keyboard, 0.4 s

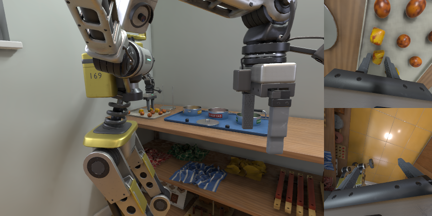R 171 120 327, 0 100 0, -10 0 -100, 110. L -100 298 1446, 0 100 -1, -57 -1 -82, 39. Base. Camera 332, -1 20 98, 100 4 0

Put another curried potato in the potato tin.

L> f14 x6
